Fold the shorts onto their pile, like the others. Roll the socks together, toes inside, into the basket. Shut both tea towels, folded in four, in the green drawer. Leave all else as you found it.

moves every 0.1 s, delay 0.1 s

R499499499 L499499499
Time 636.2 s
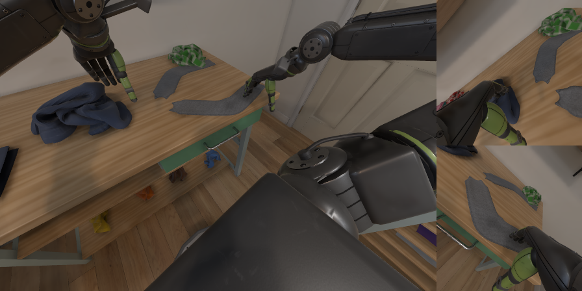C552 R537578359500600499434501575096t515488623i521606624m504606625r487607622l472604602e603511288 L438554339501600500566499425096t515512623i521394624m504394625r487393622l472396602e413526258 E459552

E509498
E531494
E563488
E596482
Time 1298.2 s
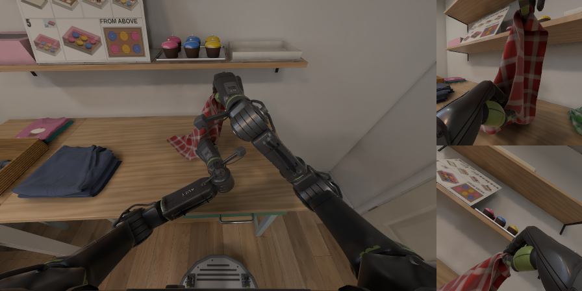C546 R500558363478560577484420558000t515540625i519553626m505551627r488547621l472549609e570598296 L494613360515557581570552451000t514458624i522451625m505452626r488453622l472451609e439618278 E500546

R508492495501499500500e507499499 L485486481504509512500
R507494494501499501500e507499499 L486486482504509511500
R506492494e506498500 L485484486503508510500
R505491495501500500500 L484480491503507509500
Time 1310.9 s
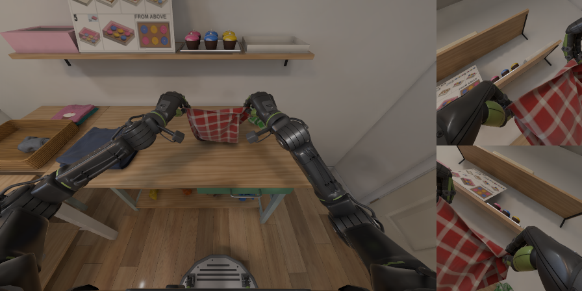C546 R528579368474562574478422558000t515540625i519553626m505551627r488547621l472549609e592609277 L471579369528562573477578442000t513457623i522452625m505451626r488453622l472451609e391586280 E500546

R501539460497498499500 L501539460497502501500
R500538460497498499500 L501538460497502501500
R500538460497498499500 L500538460497502501500
R500538460497498499500 L500538460497502502500e491509468
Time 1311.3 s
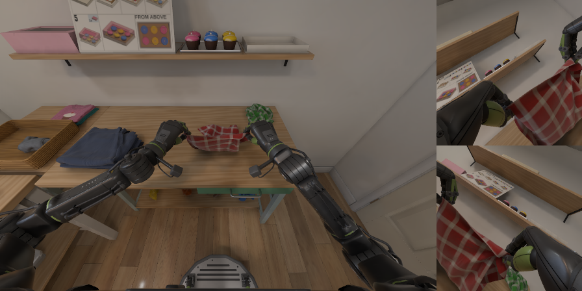C546 R528595351472565570475424560000t515540625i519553626m505551627r488547621l472549609e596617258 L471596352529566570474576440000t513457623i522452625m505451626r488453622l472451609e386594266 E500546

R500539460497498499500 L500538460497502502500e492508468
R500538460497498498500 L500537460497502501500e494508467
R500538461497498498500 L500537461497502501500e496508467
R500535463497497499500 L500535463498502501500e497506469
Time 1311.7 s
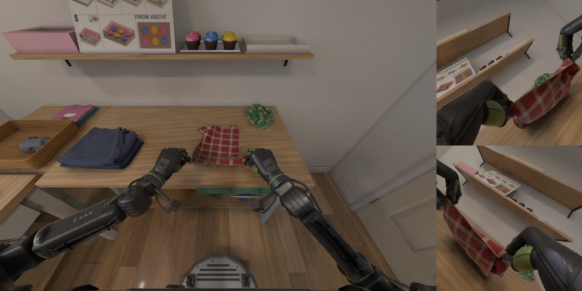C546 R528612334471569567472427563000t515540625i519553626m505551627r488547621l472549609e598621237 L471613335530569566472572437000t513457623i522452625m505451626r488453622l472451609e383598252 E500546

R500534465497497499500 L500534466498502501500e498505471
R501530471497498499500 L501530471497502502500e499503476
R501526476497498499500 L500526476497502502500
R500520483497498499500 L500520483497502501500
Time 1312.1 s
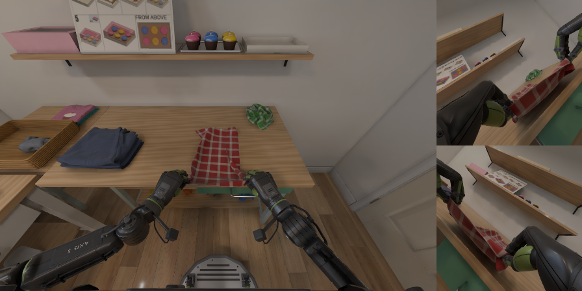C546 R528626320470572563469430565000t515540625i519553626m505551627r488547621l472549609e598619218 L471627321530572563468570436000t513457623i522452625m505451626r488453622l472451609e382600240 E500546

R500515488497498499500 L500515488497502501500
R500508494 L500507494498501501500
hold
hold
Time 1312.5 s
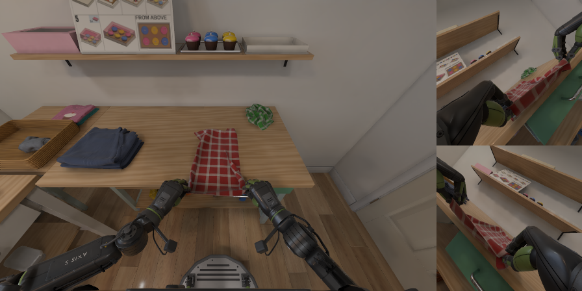C546 R528632315469574560467433566000t515540625i519553626m505551627r488547621l472549609e599617212 L471632316531574560466567434000t513457623i522452625m505451626r488453622l472451609e382601235 E500546

L500500501
hold
hold
L500499501
R500500501 L499499502
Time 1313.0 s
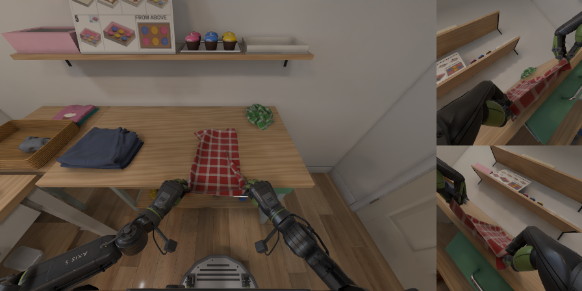C546 R528632315469574560467433566000t515540625i519553626m505551627r488547621l472549609e599617212 L471632316531574560466567434000t513457623i522452625m505451626r488453622l472451609e382601235 E500546

hold
L500500500
hold
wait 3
Re505498504
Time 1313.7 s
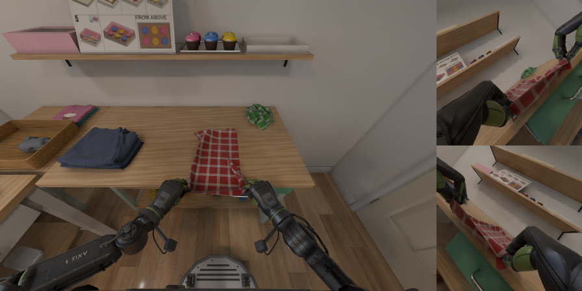C546 R528632316469574560467433566000t515540625i519553626m505551627r488547621l472549609e599618213 L470633317531574560466567434000t513457623i522452625m505451626r488453622l472451609e382600235 E500546

Re511495509
Re515492513
Re516491514
R500499500e516491515
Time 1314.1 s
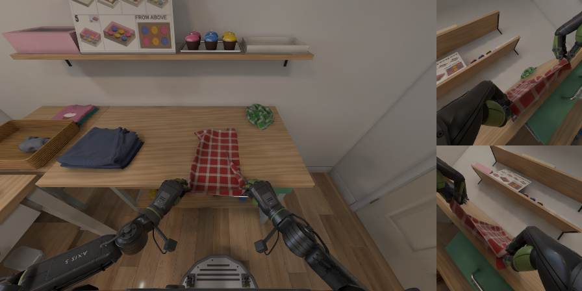C546 R528632316469574560467433566000t515540625i519553626m505551627r488547621l472549609e603616216 L470632317531574560466567434000t513457623i522452625m505451626r488453622l472451609e382600235 E500546

Re516490517
R500499500e516489518
Re516488519
Re516487520
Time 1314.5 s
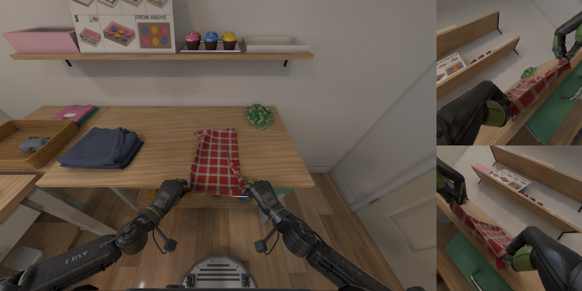C546 R528632315469574560467433566000t515540625i519553626m505551627r488547621l472549609e609611223 L470632317531574560466567434000t513457623i522452625m505451626r488453622l472451609e382600235 E500546

R500499501e515486522
Re514486523
R500499500e513485523
Re512485523
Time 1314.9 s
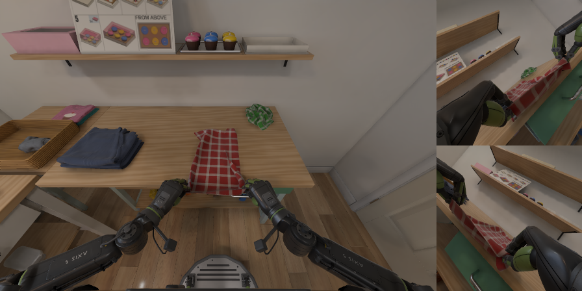C546 R528632316470574560467433566000t515540625i519553626m505551627r488547621l472549609e616606232 L470633317531574560466567434000t513457623i522452625m505451626r488453622l472451609e382600235 E500546

Re510485523
Re508485523
R499499500500499500500e507485522
R500498502500501501500e504491517 L501494502
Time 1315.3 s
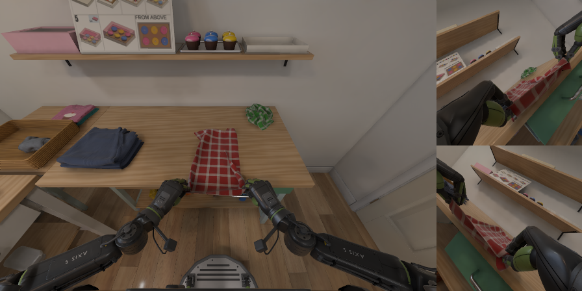C546 R528632316470574559467433567000t515540625i519553626m505551627r488547621l472549609e621598244 L470633317531574560466567434000t513457623i522452625m505451626r488453622l472451609e382600235 E500546

R501496505500504504500e499499508 L504485507
R501494507499506506500e496505503 L505479510
R501494507499507507500e495507501 L505477511
R501495507499507507500 L506477510
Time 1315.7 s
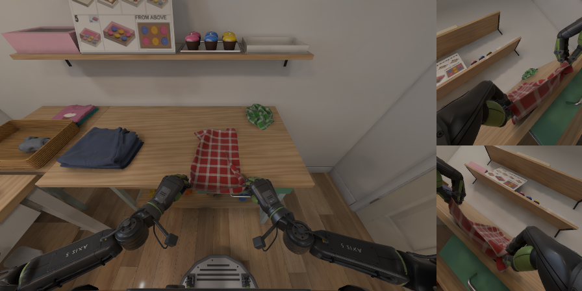C546 R528631318469573561473432568000t515540625i519553626m505551627r488547621l472549609e620598246 L472627319530574560466567434000t513457623i522452625m505451626r488453622l472451609e381600239 E500546

R501494508499507507500 L506476510
R501494508499508507500 L506477510
R501494507499508507500 L506477510
R501495507499507506500 L506477510
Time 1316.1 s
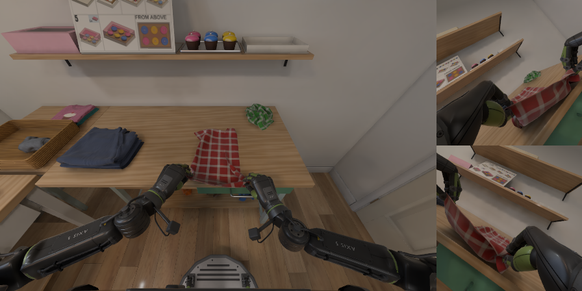C546 R528628321468571563491431572000t515540625i519553626m505551627r488547621l472549609e617603246 L475616324530574560466567434000t513457623i522452625m505451626r488453622l472451609e382598249 E500546

R501494508499507506500 L506477510
R501494508499507507500 L506476510
R501494507499507507500 L506476510
R499495507499507507500 L507477509e505494522
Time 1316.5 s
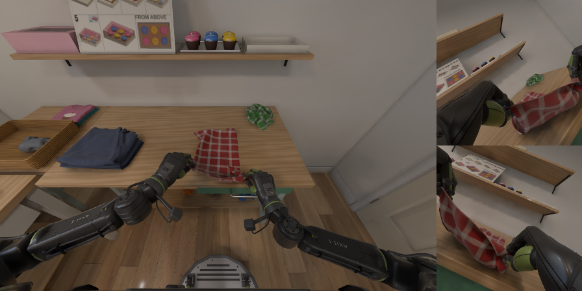C546 R529626325468569565503432573000t515540625i519553626m505551627r488547621l472549609e615605247 L477608329530574560466567434000t513457623i522452625m505451626r488453622l472451609e383597255 E500546

R495495507499508507500 L509476508
R493495507499508507500 L511476507501499500500
R493496506499508508500 L512476506
R493496506499508508500 L512476506502499499500
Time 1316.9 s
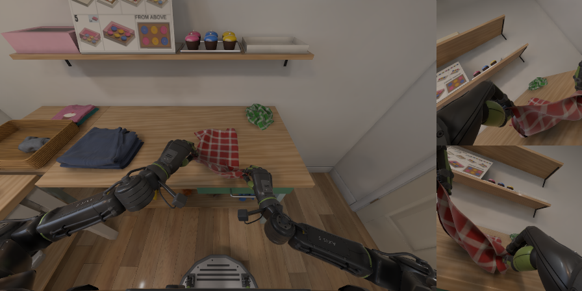C546 R527624328468567567518435573000t515540625i519553626m505551627r488547621l472549609e609611248 L481598333530574560467567434000t513457623i522452625m505451626r488453622l472451609e387596264 E500546

R492495506499508507500 L512475506
R492495507499508507500e479513507 L512475506502499499500
R493496507499509508500e479512507 L512476506
R493496506498508508500e478513506 L512476506
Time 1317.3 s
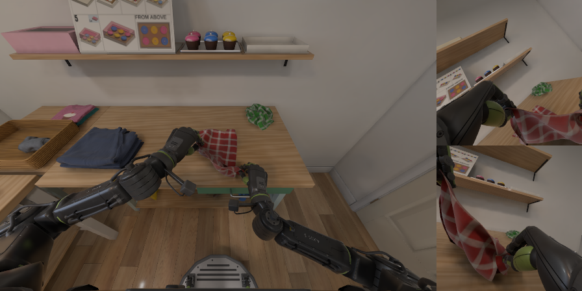C546 R523623332470564570536440571000t515540625i519553626m505551627r488547621l472549609e598619251 L487587336530572563469570435000t513457623i522452625m505451626r488453622l472451609e395596276 E500546

R492495506499508508500e477513505 L512476506502499500500
R492495506499508507500 L511476506502499499500
R493494507499508507500 L511475506502499499500
R491495507499509508500 L512476506e516489521
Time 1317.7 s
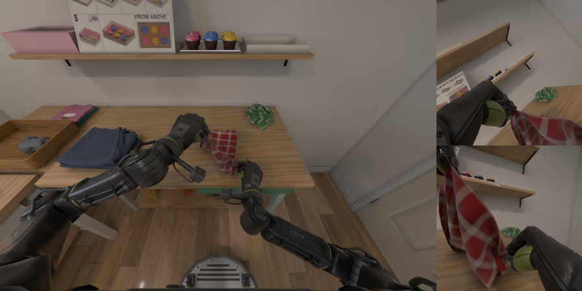C546 R520621335471563572550445567000t515540625i519553626m505551627r488547621l472549609e590623252 L491578339530571564470571436000t513457623i522452625m505451626r488453622l472451609e400594283 E500546

R487495506498510509500 L514479506502499499500e518490520
R483494505498510510500 L514480506
R483493505499510509500e464507510 L514481505502498500500
R483493505499510509500e467503513 L514480505502498500500
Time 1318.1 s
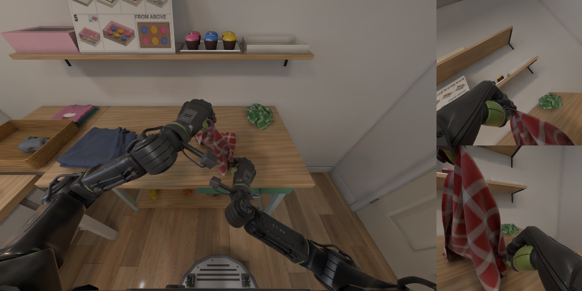C546 R514619338473560575567456559000t515540625i519553626m505551627r488547621l472549609e572628256 L497567343530569566472573437000t513457623i522452625m505451626r488453622l472451609e410589294 E500546

R483493505498510510500e465502511 L515481505501499499500
R487495504499508508500 L512485504501499499500
R494497501 L506492501
hold
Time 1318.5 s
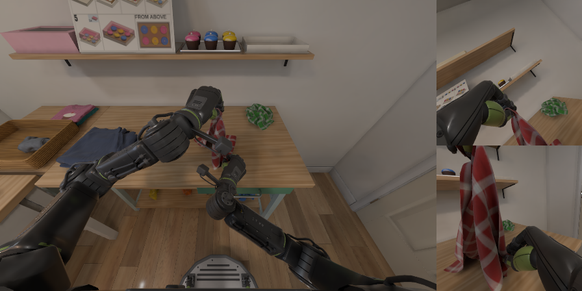C546 R508617341476559577579466550000t515540625i519553626m505551627r488547621l472549609e562629258 L502561345529567568474574438000t513457623i522452625m505451626r488453622l472451609e417587299 E500546

hold
hold
L500499499
R500499500
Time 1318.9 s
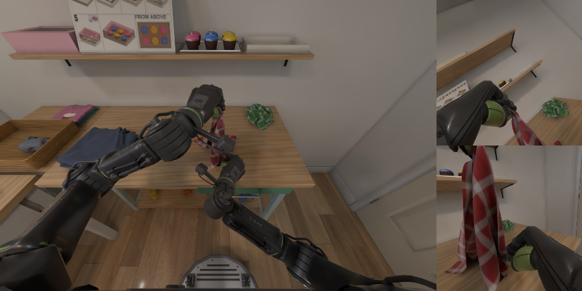C546 R508617341476559577579465551000t515540625i519553626m505551627r488547621l472549609e562629258 L503561345529567568474574438000t513457623i522452625m505451626r488453622l472451609e417587299 E500546

L500499498
hold
hold
hold
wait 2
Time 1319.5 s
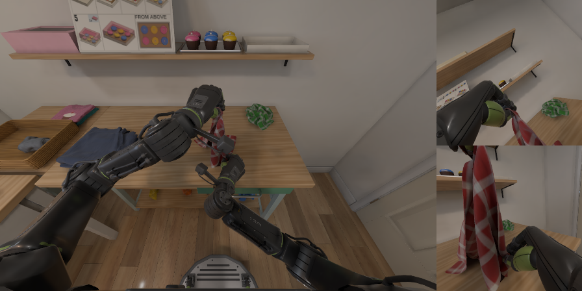C546 R508617341476559577579465551000t515540625i519553626m505551627r488547621l472549609e562629259 L502561345529567568474574438000t513457623i522452625m505451626r488453622l472451609e417587299 E500546

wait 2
R501499499
Rt503526487i501487494m500494495r499505501l499505501
Rt501501497i502506499m499509498r499518502l498517502
R502499499t500479500i501523501m499521499r499528502l499524501
Rt499473500i499520500m500525500r501524499l501520500
Ri499518499m500517500l501511499
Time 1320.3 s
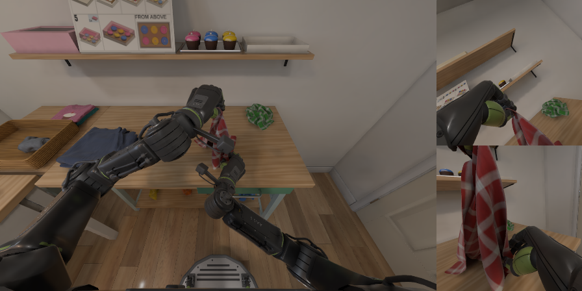C546 R509617341476559577579465551022t516531624i522568627m504566626r486570623l470569611e562629258 L502561345529567568474574438000t513457623i522452625m505451626r488453622l472451609e417587299 E500546

Rt500490500i500507499l502508498
R501499499t500498500r500502500l501506499
hold
R502499498499501500500
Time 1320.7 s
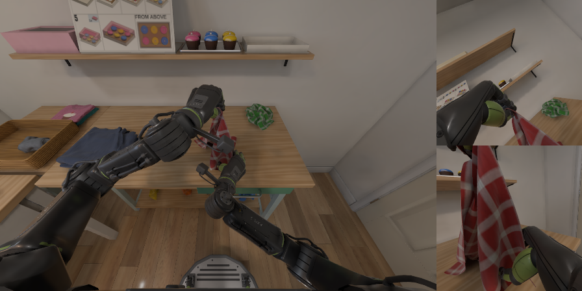C546 R509617341476559577579465551048t515515624i521579625m504578625r487578622l472580609e562629258 L502561345529567568474574438000t513457623i522452625m505451626r488453622l472451609e417587299 E500546

R504498493
R506496487
R507495484
R508496483
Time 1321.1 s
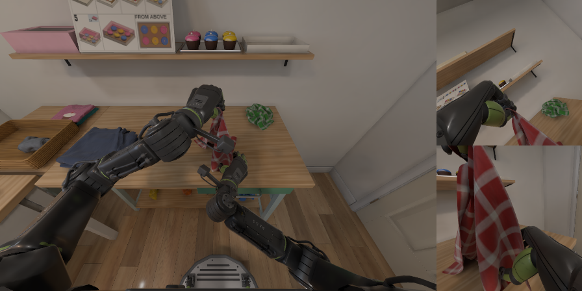C546 R511616337477559577580466550048t515515624i521579625m504578625r487579622l472581609e563629257 L502561345529567568474574438000t513457623i522452625m505451626r488453622l472451609e417587299 E500546

R507496484
R507496484e509501493
R507496484e510500494
R507496485
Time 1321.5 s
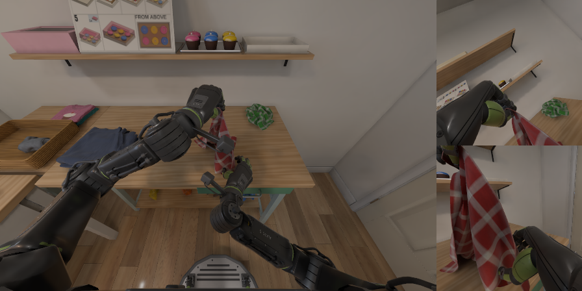C546 R514614331477559577579466550048t515515624i521579625m504578625r487579622l472581609e566630253 L502561345529567568474574438000t513457623i522452625m505451626r488453622l472451609e417587299 E500546

R504497490
hold
hold
L500498499
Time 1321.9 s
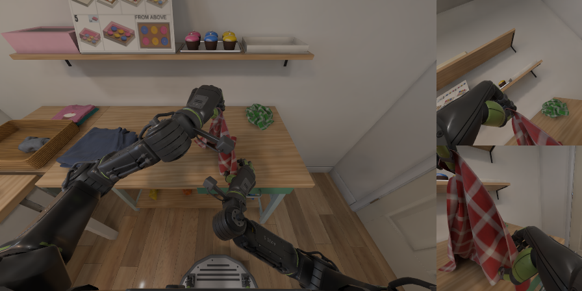C546 R515614328477559577580466550048t515515624i521579625m504578625r487579622l472581609e568630251 L502561345529567568474574438000t513457623i522452625m505451626r488453622l472451609e417587299 E500546

hold
hold
hold
R500498498
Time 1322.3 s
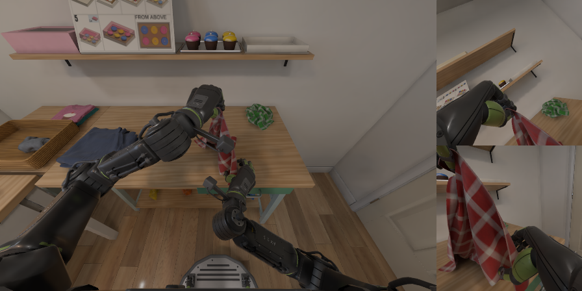C546 R515614328477559577579466550048t515515624i521579625m504578625r487579622l472581609e568630251 L502561345529567568474574438000t513457623i522452625m505451626r488453622l472451609e417587299 E500546

hold
hold
hold
hold
hold
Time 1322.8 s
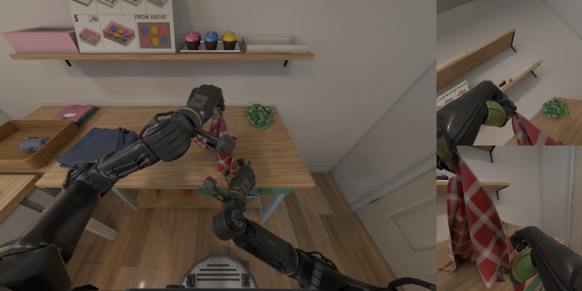C546 R515614328477559577579466550048t515515624i521579625m504578625r487579622l472581609e568630251 L502561345529567568474574438000t513457623i522452625m505451626r488453622l472451609e417587299 E500546

hold
hold
hold
hold
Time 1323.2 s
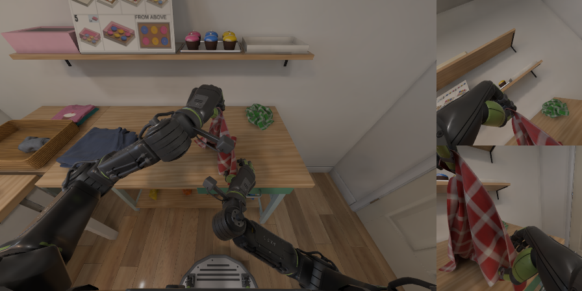C546 R515614328477559577579466550048t515515624i521579625m504578625r487579622l472581609e568630251 L502561345529567568474574438000t513457623i522452625m505451626r488453622l472451609e417587299 E500546

hold
hold
hold
R501501497t500491500i500508500m500509500r500509500l500508500
R501502495t500485500i500515500m500515500r500515500l500514498
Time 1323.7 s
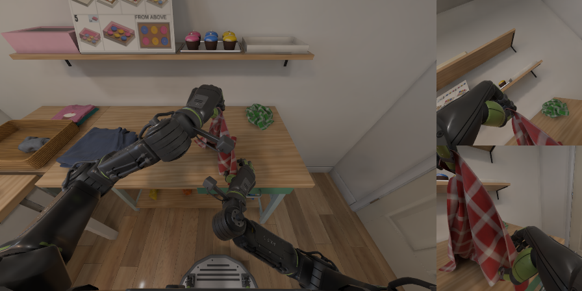C546 R515614327477559577579466550052t515514624i521581626m504580625r487581622l472584610e568630251 L502561345529567568474574438000t513457623i522452625m505451626r488453622l472451609e417587299 E500546

R501502494501500501500
R501502494
R501503494
R500503494
